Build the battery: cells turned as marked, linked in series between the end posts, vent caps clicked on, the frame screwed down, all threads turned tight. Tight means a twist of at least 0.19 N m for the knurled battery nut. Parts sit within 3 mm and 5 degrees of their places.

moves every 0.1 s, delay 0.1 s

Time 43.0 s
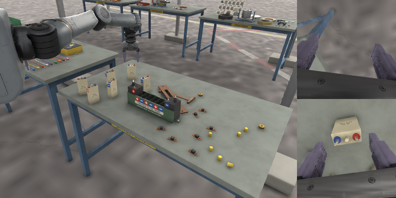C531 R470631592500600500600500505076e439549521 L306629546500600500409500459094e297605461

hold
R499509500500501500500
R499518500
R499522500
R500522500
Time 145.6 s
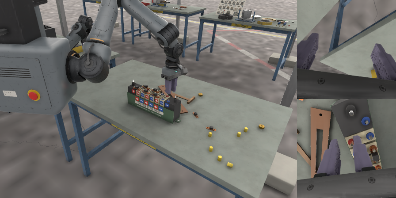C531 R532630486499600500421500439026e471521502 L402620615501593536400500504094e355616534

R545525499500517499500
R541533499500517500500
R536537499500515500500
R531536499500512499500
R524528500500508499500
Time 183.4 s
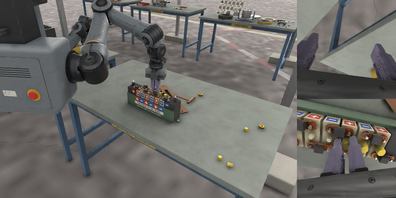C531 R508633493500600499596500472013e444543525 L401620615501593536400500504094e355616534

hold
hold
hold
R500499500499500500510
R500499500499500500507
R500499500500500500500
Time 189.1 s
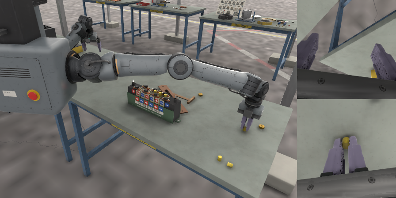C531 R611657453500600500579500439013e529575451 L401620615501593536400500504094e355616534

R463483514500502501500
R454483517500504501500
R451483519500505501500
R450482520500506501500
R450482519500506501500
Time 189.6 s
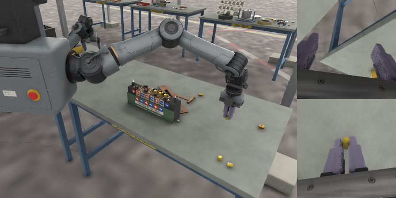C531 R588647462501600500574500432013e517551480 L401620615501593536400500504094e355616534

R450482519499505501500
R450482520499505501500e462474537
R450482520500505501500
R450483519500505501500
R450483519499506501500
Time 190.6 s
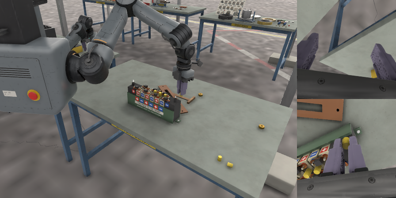C531 R534627484501600501558500418013e469529512 L401620615501593536400500504094e355616534

R448492520499505501500
R448497520500505501500
R449500520500505501500
R452501519e448501500
R463504514500502501500
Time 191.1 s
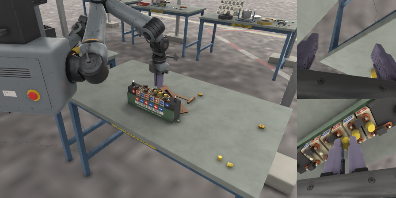C531 R506625494501600500551500414013e438528515 L401620615501593536400500504094e355616534

R477508508
R490507504
R498503501
hold
hold
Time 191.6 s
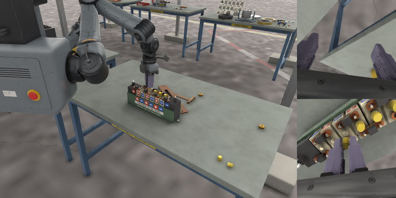C531 R500628497500600500550501413013e433530516 L401620615501593536400500504094e355616534

R503504502
R506508504499500501500
R505509503
R502509501
R499509500
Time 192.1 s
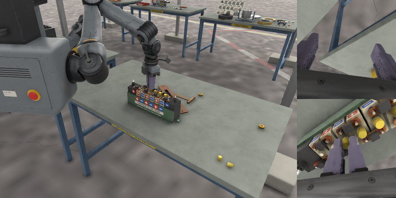C531 R501632498499600499550500413013e436532518 L402620615501593536400500504094e355616534

R499508500
R500508499
R500510500
hold
hold
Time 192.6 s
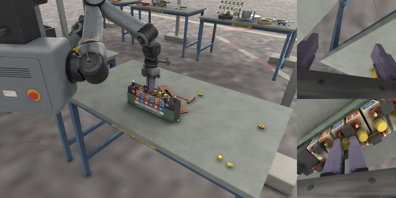C531 R501634498499600500550500413013e437533519 L402620615501593536400500504094e355616534

R499504500
R499501500
R499500500
hold
hold
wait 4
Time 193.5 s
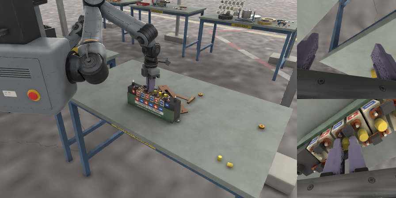C531 R501634498499600500550500413013e436533519 L401620615501593536400500504094e355616534

hold
R499500499500500500510
R499500499500500500507
hold
hold
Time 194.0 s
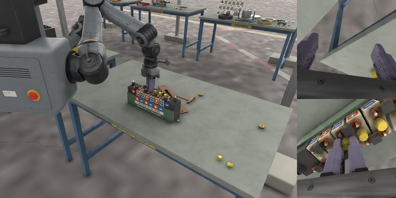C531 R501634498500600500550500413017e436533519 L401620615501593536400500504094e355616534

hold
hold
R501493501500500500509
R501482500
R506476492500499500500
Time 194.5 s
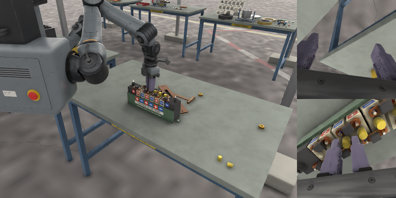C531 R501630498499600500550500413020e435531517 L401620615501593536400500504094e355616534

R516476478500498500500e514483488
R525485466500497500500e530485490
R530497460500496500500e543492493
R531506458500495500500
R531509457500494500500
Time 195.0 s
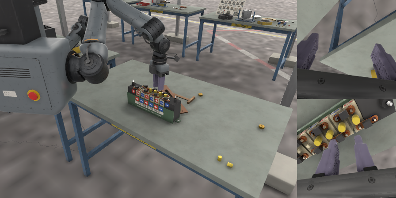C531 R514624480499600500555501417029e452526512 L401620615501593536400500504094e355616534

R531510457500494500500
R532512457499494499500
R532514458499494499500
R531516459500495500500
R530517459500495500500e549508473
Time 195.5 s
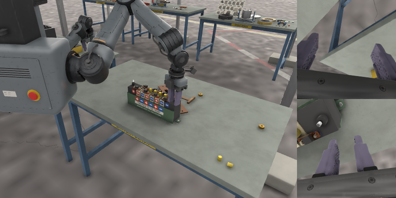C531 R530631459499600500563500423029e477528507 L401620615501593536400500504094e355616534

R530517459500494499500
R530517459500494499500
R530517459500495499500
R530517459500495499500
R531516459500494499500
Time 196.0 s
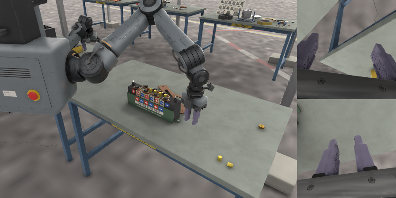C531 R548641434500600500572500430029e506537486 L401620615501593536400500504094e355616534

R531517459500494500500
R530517459500495500500
R529516460500496499500
R528516462500496499500
R524513468
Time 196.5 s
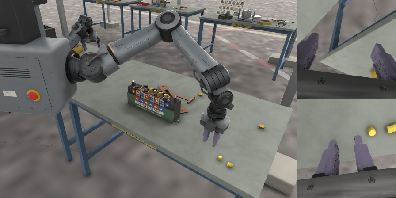C531 R564650412499600500578501438029e521549464 L401620615501593536400500504094e355616534

R518509477
R511505488
R504502496
hold
R500500500
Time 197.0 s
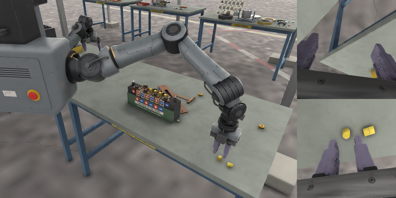C531 R570653405500600500578501438029e524554457 L401620615501593536400500504094e355616534

hold
R502504501
R504510504
R503514504
R502514502
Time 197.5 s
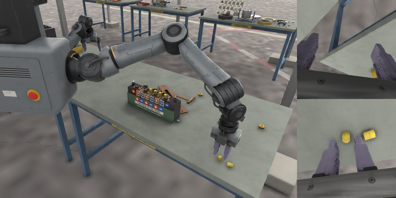C531 R571657406500600500578500438029e524556456 L401620615501593536400500504094e355616534

R501511500
hold
hold
R500500501500499500471
hold
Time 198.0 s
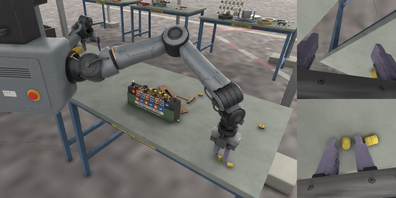C531 R571660406500600500579500438029e525557456 L401620615501593536400500504094e355616534

hold
hold
hold
hold
hold
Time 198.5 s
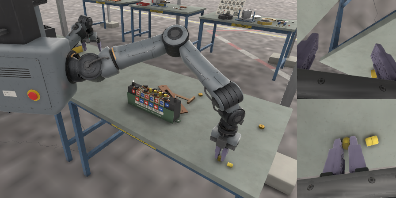C531 R571660406500600500579500439013e525557456 L401620615501593536400500504094e355616534

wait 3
R495492506
R488484514
R480481526500499500500
R472482535500497500500e481472538
R468481539500496500500
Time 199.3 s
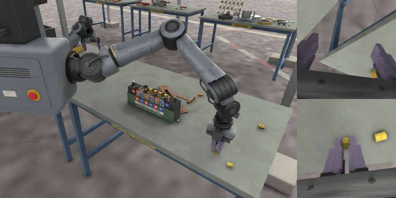C531 R564653414500600500580500440013e519548468 L402620615501593536400500504094e355616534

R467481541500495501500
R468481540500495501500
R468481540500495501500
R468481540500494501500
R468480540500494501500
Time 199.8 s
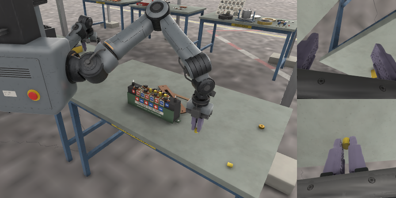C531 R547643436501600500585499447013e503537491 L401620615501593536400500504094e355616534

R468480541500495501500
R468481540500495501500
R467481540500494501500e451486527
R468481540501494500500
R468482541501495500500
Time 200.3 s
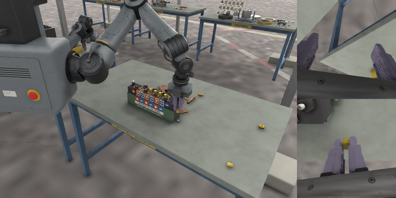C531 R529632459500600500590500457013e477530508 L401620615501593536400500504094e355616534

R467484541500495501500
R466489542500494501500
R466494542500494501500
R466497542500495500500
R466499543500495500500
